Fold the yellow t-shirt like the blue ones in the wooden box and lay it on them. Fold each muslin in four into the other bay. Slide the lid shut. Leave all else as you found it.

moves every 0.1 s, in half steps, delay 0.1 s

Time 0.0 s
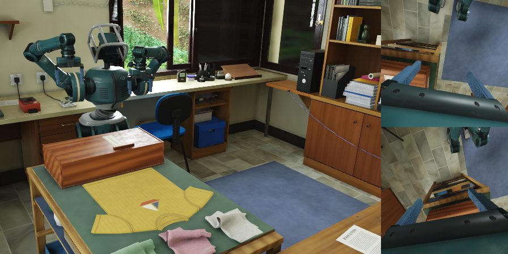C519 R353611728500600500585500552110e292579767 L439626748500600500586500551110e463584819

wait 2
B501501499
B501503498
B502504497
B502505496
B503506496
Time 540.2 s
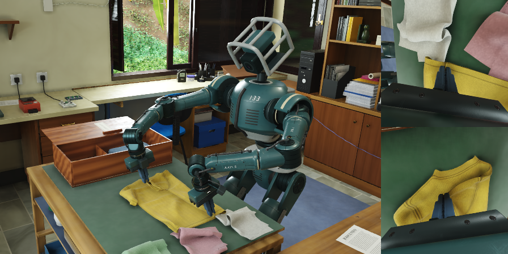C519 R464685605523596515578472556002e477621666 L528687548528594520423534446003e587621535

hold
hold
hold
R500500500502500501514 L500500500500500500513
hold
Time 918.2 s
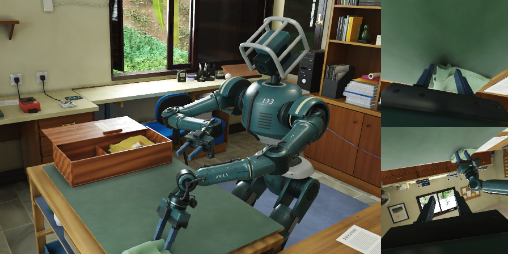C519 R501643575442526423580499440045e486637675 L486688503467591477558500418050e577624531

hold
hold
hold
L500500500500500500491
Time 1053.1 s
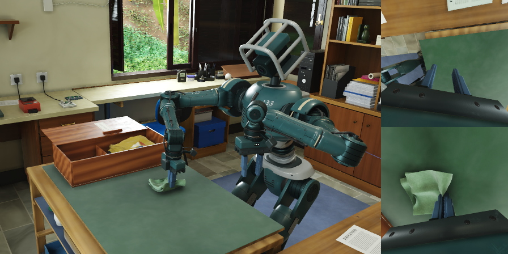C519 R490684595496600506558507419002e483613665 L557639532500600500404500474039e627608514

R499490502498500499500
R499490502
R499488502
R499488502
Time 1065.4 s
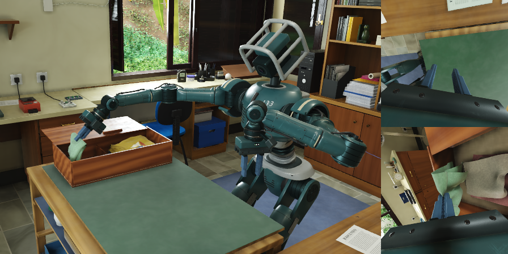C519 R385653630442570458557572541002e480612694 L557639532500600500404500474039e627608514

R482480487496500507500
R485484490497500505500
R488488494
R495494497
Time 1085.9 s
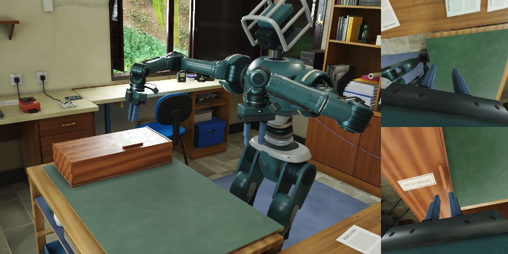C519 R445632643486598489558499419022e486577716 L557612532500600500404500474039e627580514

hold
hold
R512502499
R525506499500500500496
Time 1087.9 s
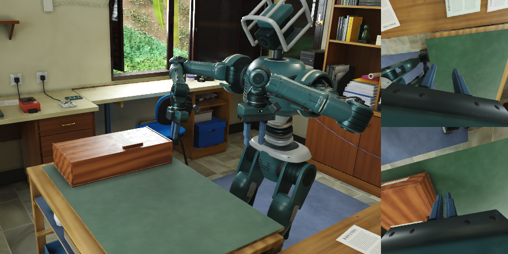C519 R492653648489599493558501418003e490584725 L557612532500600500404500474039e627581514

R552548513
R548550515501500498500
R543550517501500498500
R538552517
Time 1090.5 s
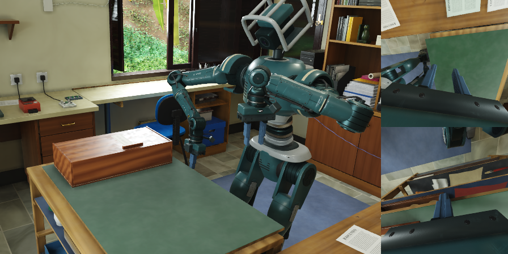C519 R512692656492600495558500418000e490601719 L557611532500600500404500474039e627580514

R481498488e495494493
R479498485
R473498482
R470496480496502504500
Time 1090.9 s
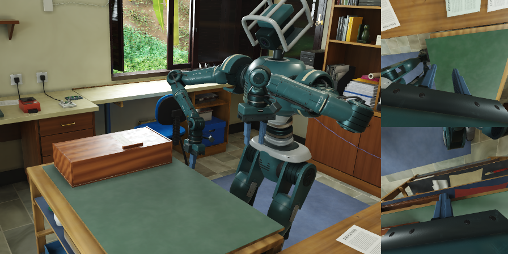C519 R512692656494600496558500418000e489600718 L558611532500600500404500474039e626581514

R464496478
R463496475
R465496476
R471498481
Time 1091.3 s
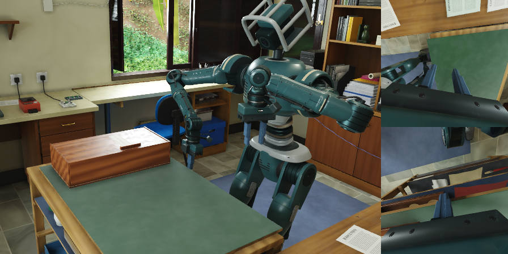C519 R509692654495600496557500418000e488600716 L557611532500600500404500474039e626581514

R470496480
R466496478
R463496475
R462496474
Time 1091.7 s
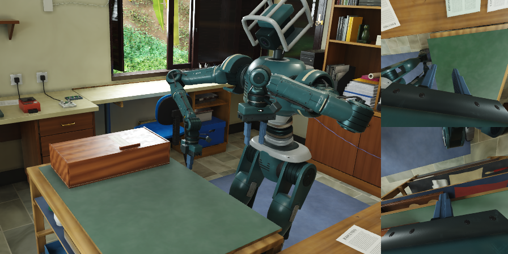C519 R508692654496600497557500418000e488600716 L558611532500600500404500474039e626581514

R462496474
R470496480
hold
hold
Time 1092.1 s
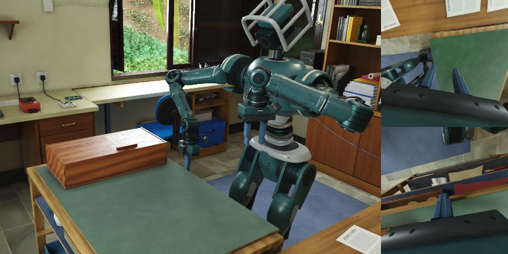C519 R506692652495600496557500418000e487600715 L558611532500600500404500474039e626581514

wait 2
R473496482
R471496481
R469496478
R465496476
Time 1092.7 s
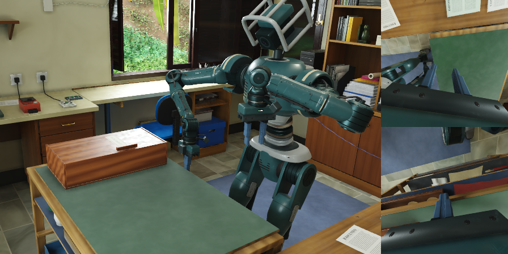C519 R506692652496600497557500418000e487600715 L558611532500600500404500474039e627581514

R464496478
R466494478
R473496482
hold
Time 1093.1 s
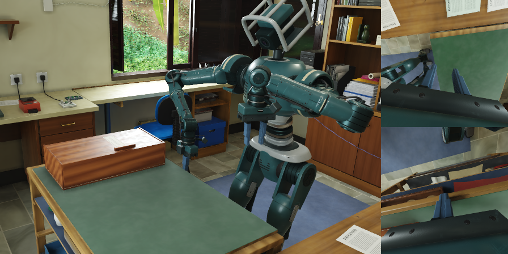C519 R504692650495600496557500418000e487600714 L557611532500600500404500474039e626581514

hold
hold
R485496490
R496494498
R508494506
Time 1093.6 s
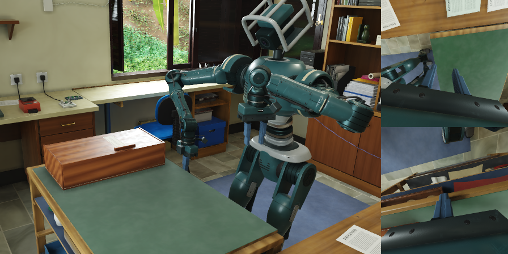C519 R504692650494600496557500418000e487600715 L557611532500600500404500474039e627581514

R520494514497500505510
R528482521499500502507
R525464517500500500515
R516448508
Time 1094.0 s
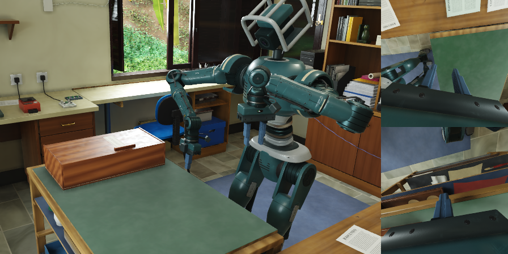C519 R507690653492599494557500418000e488599718 L557612532500600500404500473039e626581514

R506436496500500500525e500470509
R497426483
R488422474500500500531
R482420464
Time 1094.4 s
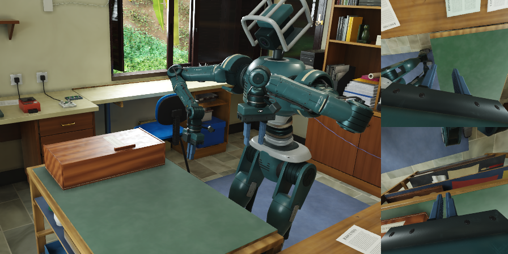C519 R509676652492599494557500418013e489594721 L557612532500600500404500474039e626580514

R477420457500500500523
R472422452
R470424449500500500515e482464464
R470426449e484462461 Le500500500
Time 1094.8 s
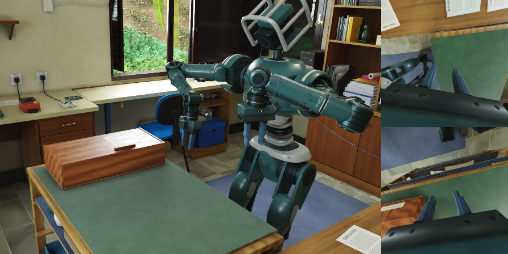C519 R503657643492599494558500418049e485585715 L557612532500600500404500474039e626580514

R471430452500502500506
R476440459
R480448465500500500500
R486462475
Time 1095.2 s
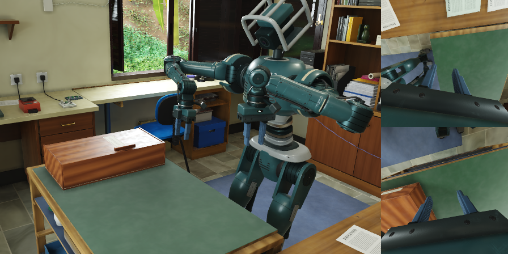C519 R498644634492599494557500418060e483580709 L557612532500600500404500474039e626581514

R492476485
R497490492
hold
hold
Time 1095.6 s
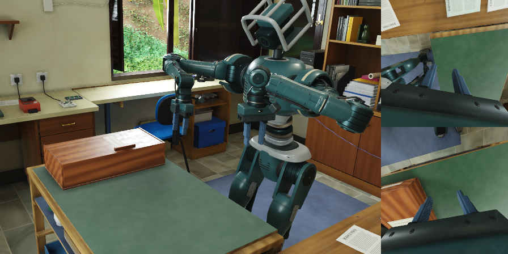C519 R496639630492599494557500418060e482578706 L557612532500600500404500474039e626581514

hold
hold
hold
hold
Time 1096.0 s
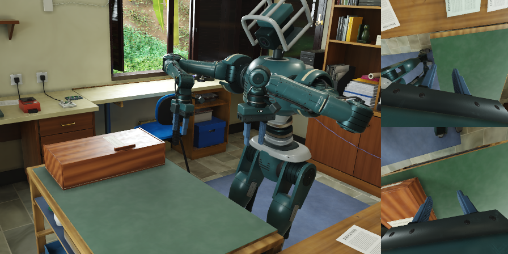C519 R496639630492599494557500418060e482578706 L557612532500600500404500474039e626580514

hold
hold
hold
hold
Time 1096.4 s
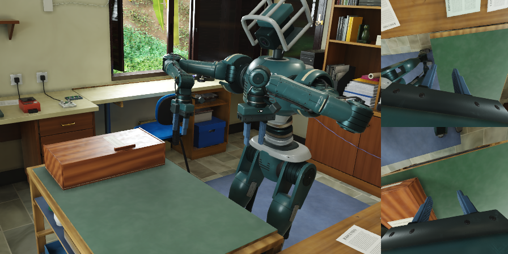C519 R496639630492599494557500418060e482578706 L557612532500600500404500474039e626581514

done
